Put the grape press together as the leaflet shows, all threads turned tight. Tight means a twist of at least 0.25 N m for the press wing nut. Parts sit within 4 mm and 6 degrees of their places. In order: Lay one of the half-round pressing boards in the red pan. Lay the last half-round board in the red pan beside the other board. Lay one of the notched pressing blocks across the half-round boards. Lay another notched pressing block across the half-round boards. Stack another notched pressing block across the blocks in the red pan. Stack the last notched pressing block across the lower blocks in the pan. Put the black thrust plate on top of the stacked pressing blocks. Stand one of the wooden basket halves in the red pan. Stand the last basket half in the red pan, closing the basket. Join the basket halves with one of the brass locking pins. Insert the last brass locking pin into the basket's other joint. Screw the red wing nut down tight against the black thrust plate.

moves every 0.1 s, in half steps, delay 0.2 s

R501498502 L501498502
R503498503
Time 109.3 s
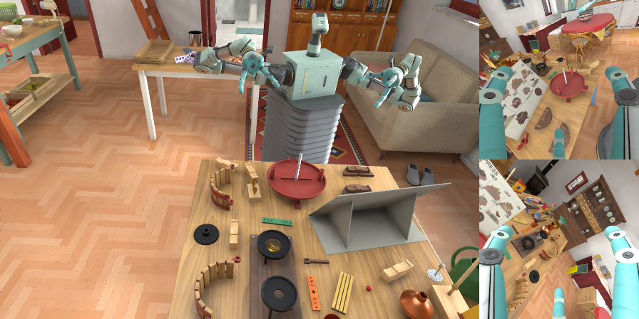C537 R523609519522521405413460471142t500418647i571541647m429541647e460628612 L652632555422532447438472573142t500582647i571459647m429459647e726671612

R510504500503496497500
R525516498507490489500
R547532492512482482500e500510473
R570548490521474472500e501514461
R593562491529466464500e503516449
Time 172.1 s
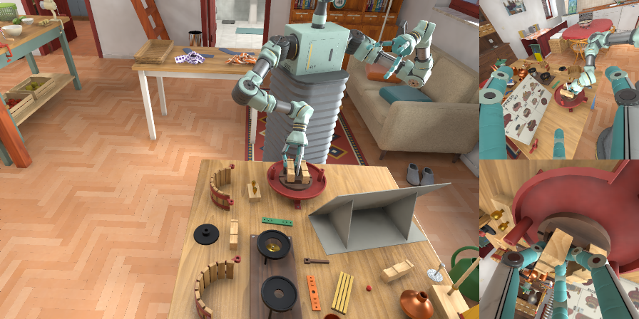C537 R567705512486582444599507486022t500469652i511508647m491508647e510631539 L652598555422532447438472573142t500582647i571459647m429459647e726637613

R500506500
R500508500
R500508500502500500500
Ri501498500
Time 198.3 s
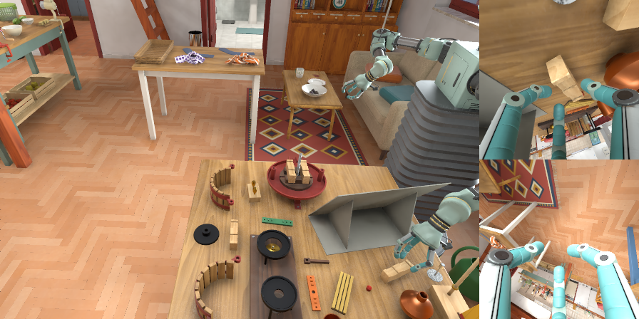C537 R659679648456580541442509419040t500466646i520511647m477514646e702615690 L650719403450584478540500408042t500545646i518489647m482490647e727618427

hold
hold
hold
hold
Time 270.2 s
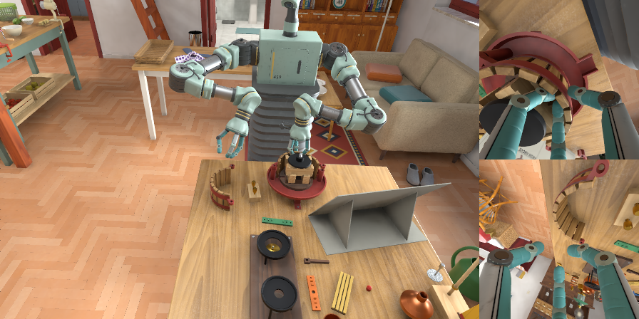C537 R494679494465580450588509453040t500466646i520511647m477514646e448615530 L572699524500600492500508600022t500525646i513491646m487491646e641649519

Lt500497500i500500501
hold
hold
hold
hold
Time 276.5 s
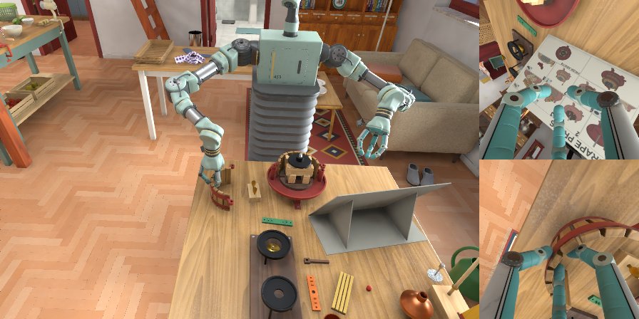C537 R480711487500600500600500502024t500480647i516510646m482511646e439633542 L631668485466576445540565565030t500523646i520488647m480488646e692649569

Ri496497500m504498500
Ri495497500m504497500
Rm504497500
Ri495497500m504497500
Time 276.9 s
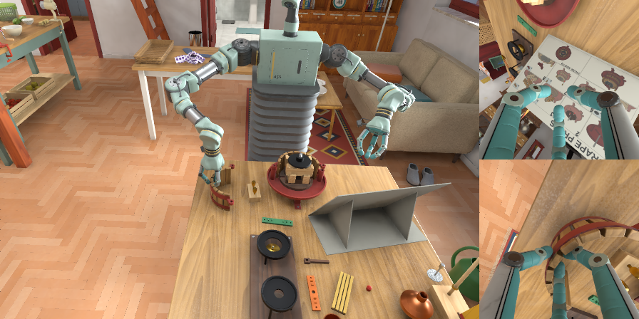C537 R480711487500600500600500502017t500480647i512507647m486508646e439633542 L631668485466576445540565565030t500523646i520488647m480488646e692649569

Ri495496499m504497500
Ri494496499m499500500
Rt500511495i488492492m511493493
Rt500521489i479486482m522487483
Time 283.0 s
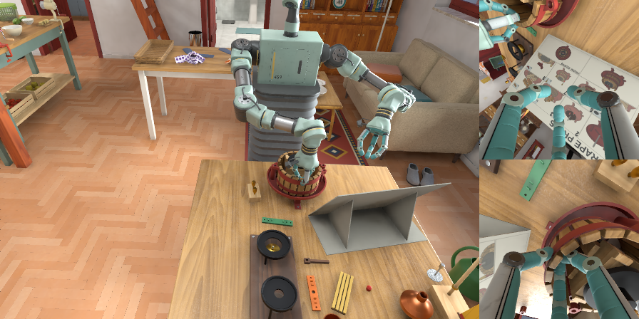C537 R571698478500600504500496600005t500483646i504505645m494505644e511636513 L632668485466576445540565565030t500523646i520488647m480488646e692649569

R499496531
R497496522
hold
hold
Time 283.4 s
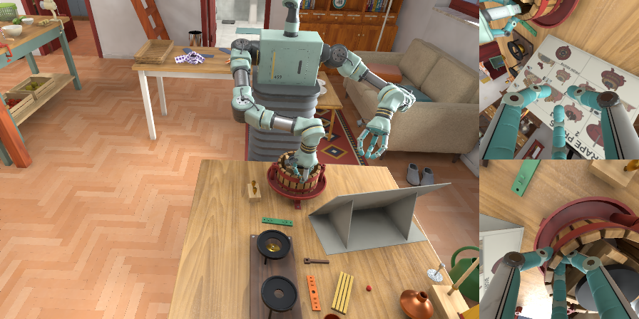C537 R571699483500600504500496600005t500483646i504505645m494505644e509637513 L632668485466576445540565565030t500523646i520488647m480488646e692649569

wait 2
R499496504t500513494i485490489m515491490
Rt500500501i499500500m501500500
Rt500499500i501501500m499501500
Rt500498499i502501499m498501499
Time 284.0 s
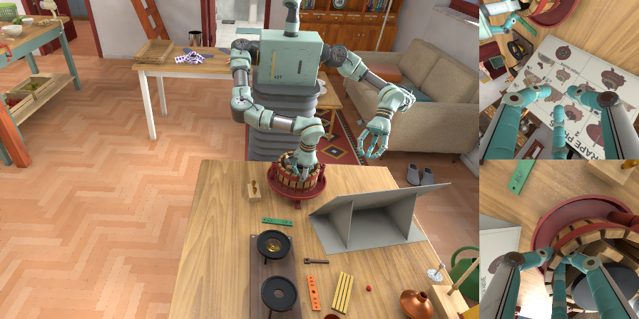C537 R571699484500600504500496600005t500482646i504505646m493505645e508637513 L632668485466576445540565565030t500523646i520488647m480488646e692649569

Rt500497499i503501499m497501499
Rt500493500i509504500m491504501
R498498501t500493500i513506500m491504501
Rt500497501i511505501m492504502
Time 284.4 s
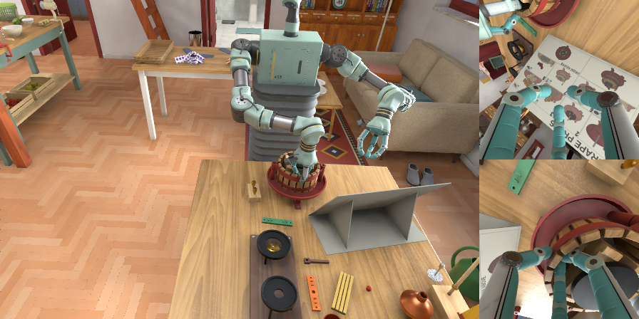C537 R571699485500600505500495600011t500479646i506507646m491507645e508637513 L632668485466576445540565565030t500523646i520488647m480488646e692649569

Rt500502500i507502501m495502501
Rt500504501
Rt500503500
Ri501500500
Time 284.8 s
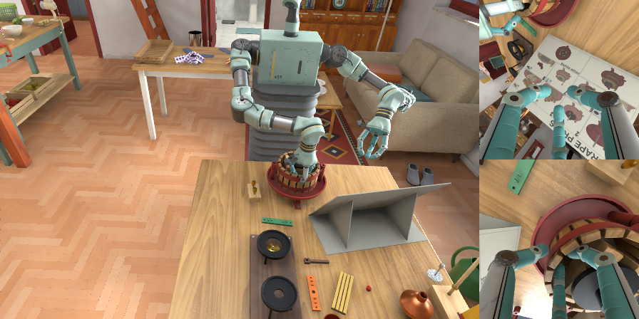C537 R571699485500600505500495600030t500474647i518512646m482511646e508637513 L632668485466576445540565565030t500523646i520488647m480488646e692649569

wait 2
R498474501t500499500i501501500m499501500
R495450503
R483426502498498500500
R466418504498494500500
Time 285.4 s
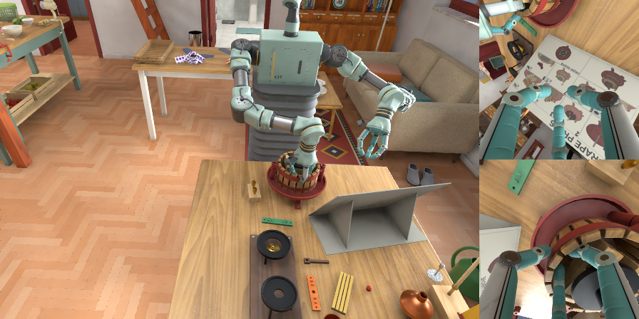C537 R571699485500600505500495600030t500477647i520512647m480511647e508637513 L632668485466576445540565565030t500523646i520488647m480488646e692649569

R436428504498488500500
R407446503498482500500
R380472503498476500500
R364492503498474500500
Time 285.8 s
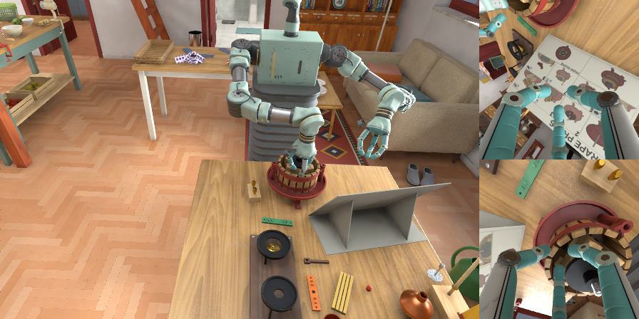C537 R567688484500600503497497600031t500476647i520512647m480512647e503629512 L632668485466576445540565565030t500523646i520488647m480488646e692649569

R357518504496474499500
R359538504496474499500e385550543
R370562503496476499500e400566551
R384580504498478500500e420576553
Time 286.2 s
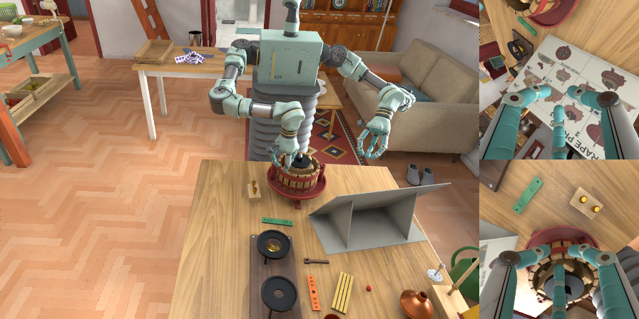C537 R548685484500600502485498599031t500476647i520512647m480512647e485629514 L632668485466576445540565565030t500523646i520488647m480488646e692649569

R409590504498484501500e444576549
R434590503
R458578503498494501500
R473560502
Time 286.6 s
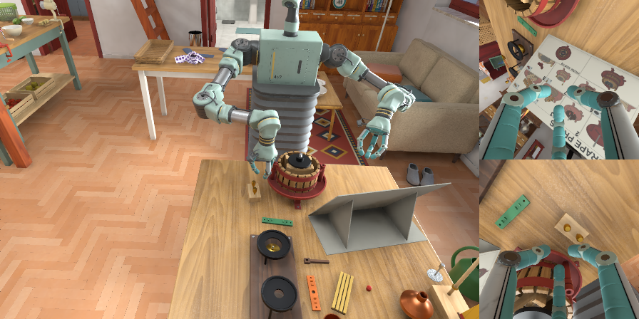C537 R530696484500600501473500596031t500476647i520512647m480512647e470639522 L632668485466576445540565565030t500523646i520488647m480488646e692649569

R487538503
R493518503500500500500
hold
hold
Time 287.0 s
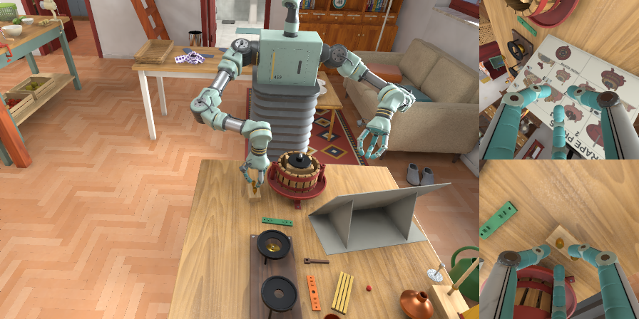C537 R525707484499600500470500595031t500476647i520512647m480512647e468647526 L632668485466576445540565565030t500523646i520488647m480488646e692649569

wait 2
R497498503
R497510503
R497530503500498498500
R500546502
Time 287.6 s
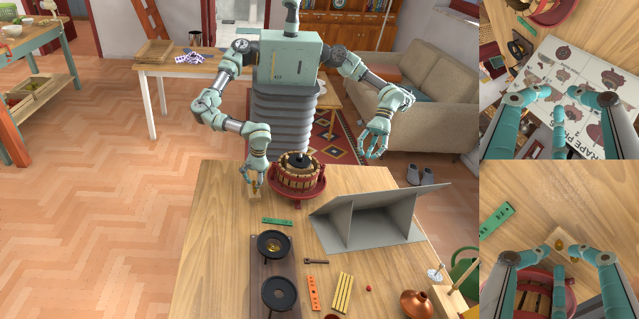C537 R524708484499600500470500596031t500476647i520512647m480512647e468647526 L632668485466576445540565565030t500523646i520488647m480488646e692649569

R500552502
R500542502
hold
R498510501
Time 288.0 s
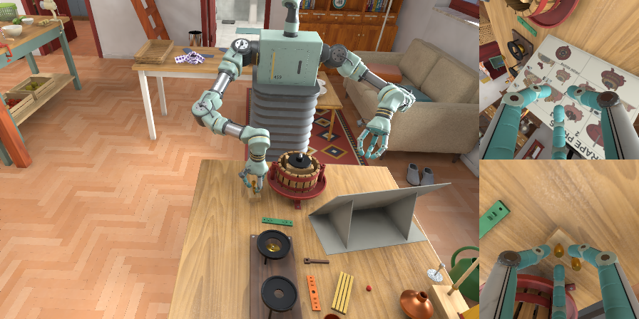C537 R525715484500600501470500595031t500476647i520512647m480512647e469651527 L632668485466576445540565565030t500523646i520488647m480488646e692649569

hold
hold
hold
Rt500504500i497498500m503498500
Rt500505500i496497500m504497500
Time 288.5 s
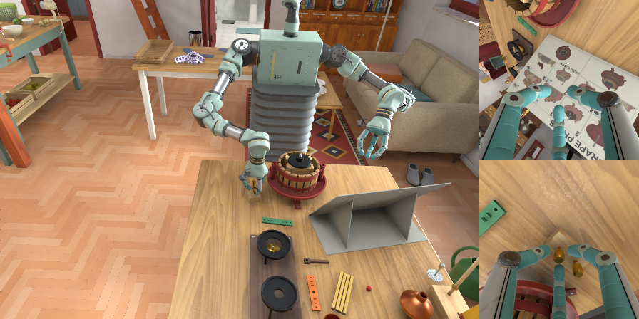C537 R524717484500600500470500595031t500476647i520512647m480512647e469653528 L632668485466576445540565565030t500523646i520488647m480488646e692649569

Rt500505500i496497500
Rt500505500i496497500m504497500
Rt500505500i496497500m504498500
Rt500505500i495498500m505498500
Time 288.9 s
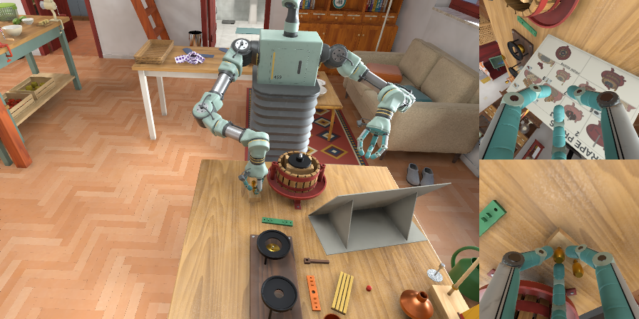C537 R524717484500600500470500595022t500481647i517510647m483509647e469653528 L632668485466576445540565565030t500523646i520488647m480488646e692649569

Rt500505500i495498500m505498500
Rt500501499i498499499m501499499
Rt500506497i492495495m508495495
Rt500511493i485491490m515491490
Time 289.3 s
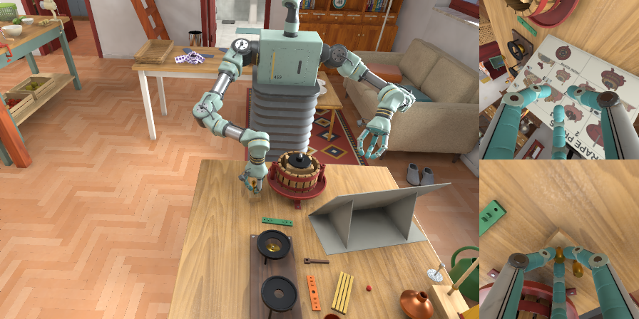C537 R524717484500600500470500595014t500486647i514508648m486508648e469653528 L632668485466576445540565565030t500523646i520488647m480488646e692649569

Rt500515492i481489488m519489488
Ri482490489
Rm518490489
hold
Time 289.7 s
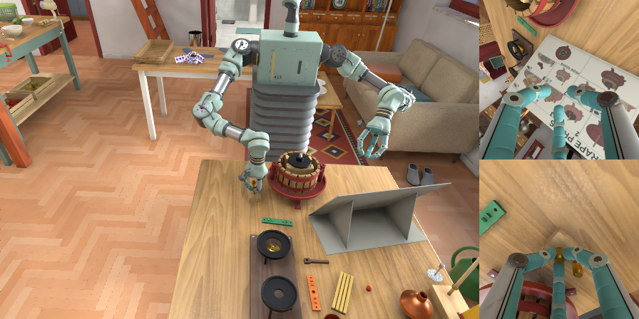C537 R524717484500600500470500595012t500487646i512507646m487507646e469653528 L632668485466576445540565565030t500523646i520488647m480488646e692649569

hold
R500476502
R499454504
R499430504
R503416507500498500500
R513400515500494500500
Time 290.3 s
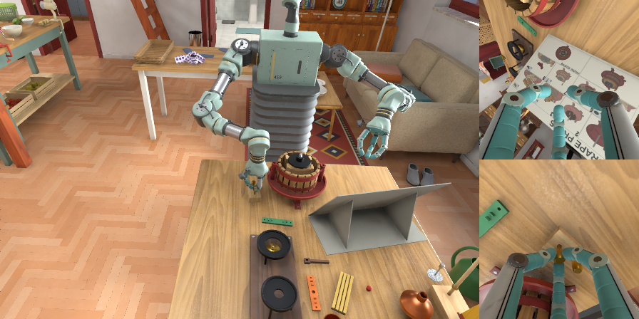C537 R525714484500600500470500595012t500487646i512507646m487507646e469652528 L632668485466576445540565565030t500523646i520488647m480488646e692649569

R524386528500492500500
R540380542500488500500
R553382555500486500500
R559396563502482500500
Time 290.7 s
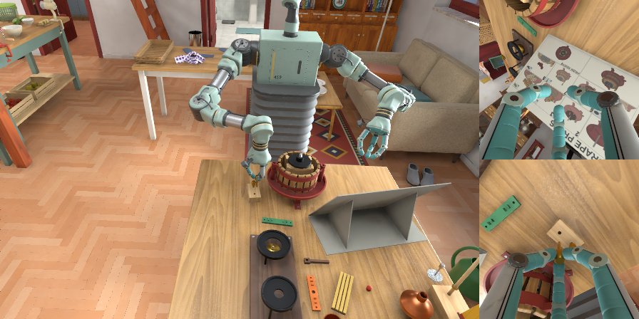C537 R527699486500600500467500594012t500487646i512507646m487507646e467643524 L632668485466576445540565565030t500523646i520488647m480488646e692649569

R564412568502482500500i483489489m518491489
R562432568502482500500
R561452565502482500500e540468477
R551476555502486500500
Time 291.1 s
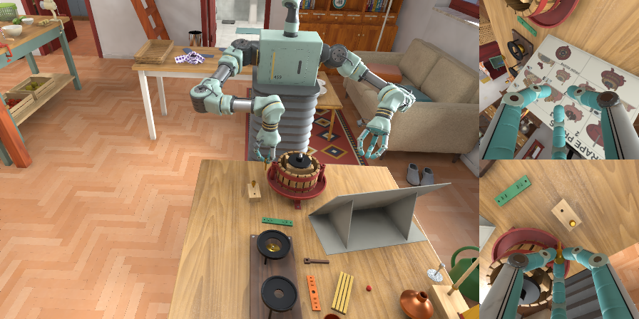C537 R536683495500600500459500591012t500487646i512507646m487507646e469631520 L632668485466576445540565565030t500523646i520488647m480488646e692649569

R540496542
R523504526500494500500
R511506515
hold
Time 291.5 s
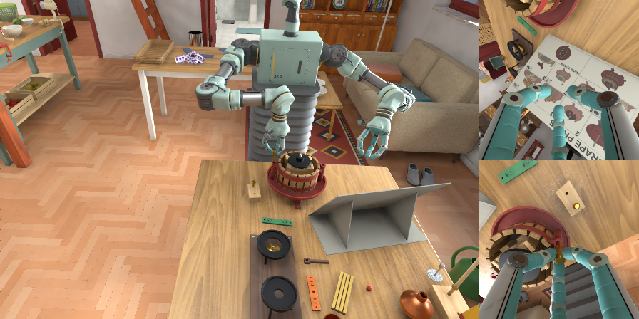C537 R544680504500600501452499588012t500487646i512507646m487507646e475626516 L632668485466576445540565565030t500523646i520488647m480488646e692649569

hold
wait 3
R500506502
R500516500
R500526500
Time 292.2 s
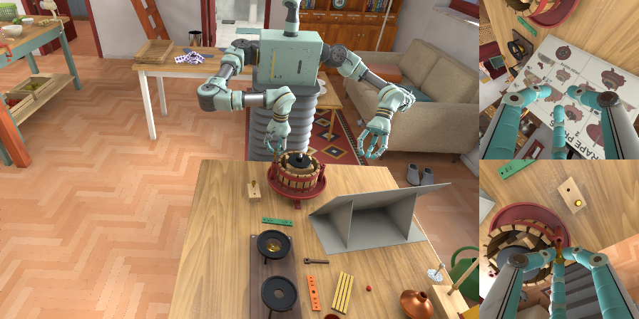C537 R545681505500600501451499587012t500487646i512507646m487507646e476627516 L632668485466576445540565565030t500523646i520488647m480488646e692649569

R500532502
R498534501
R497534503
R498532501
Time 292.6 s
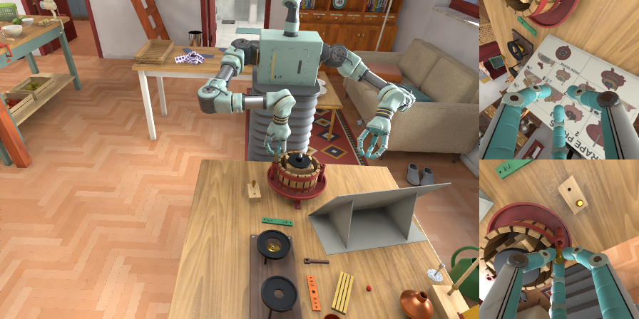C537 R545684504500600501451499587012t500487646i512507646m487507646e476630517 L632668485466576445540565565030t500523646i520488647m480488646e692649569

R497532503
R500526502
R499522504
R500512502
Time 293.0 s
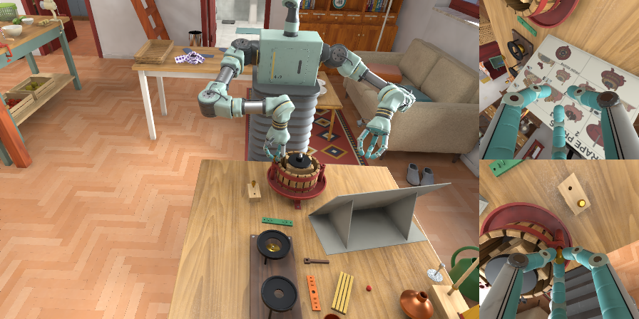C537 R545690504500600501451499587012t500487646i512507646m487507646e476635518 L632668485466576445540565565030t500523646i520488647m480488646e692649569

hold
hold
hold
hold
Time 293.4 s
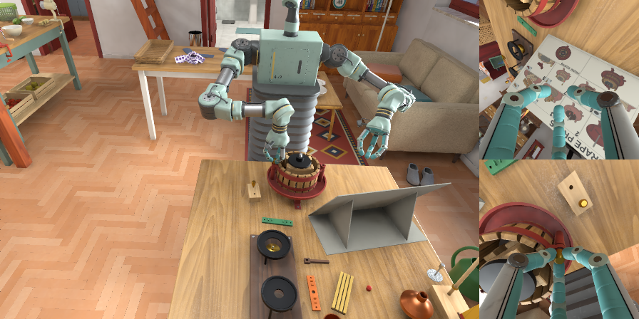C537 R545693504500600501451499587012t500487646i512507646m487507646e477637518 L632668485466576445540565565030t500523646i520488647m480488646e692649569

Rt500507497i491494495m509495495
Rt500499500i499500500m501500500
Rt500499500i501501500m499501500
Rt500498500i502501500m498501500
Rt500497499i502501499m497501499
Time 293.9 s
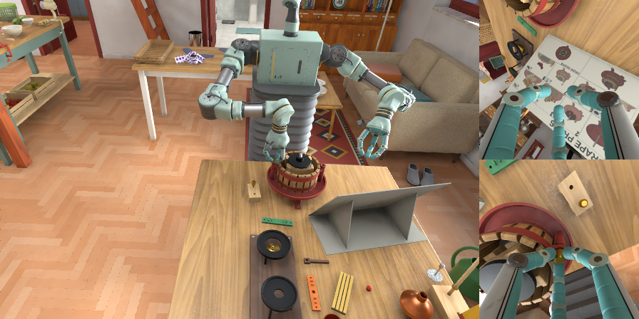C537 R545693504500600501451499587014t500485646i513507646m487508646e477637518 L632668485466576445540565565030t500523646i520488647m480488646e692649569

hold
Rm499501500
Rt500498501i502501501m499501501
hold
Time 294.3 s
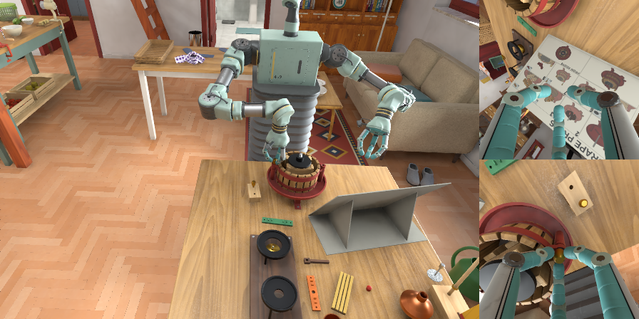C537 R545693504500600501451499587020t500482645i515509646m484509646e477637518 L632668485466576445540565565030t500523646i520488647m480488646e692649569

hold
Rt500499500i501501500
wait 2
R497474503t500496500i504502500m496502500
R494450501500502500500
R475428492498506500500m497502500
R451428482498512500500e460450503
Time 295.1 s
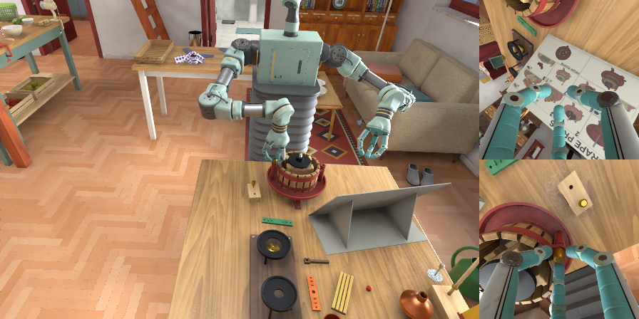C537 R545691504500600501451499587027t500478646i519511646m482510646e477637518 L632668485466576445540565565030t500523646i520488647m480488646e692649569

R422466472500518498500
R402514463500522498500
R402566463500520500500
R415598468500518500500
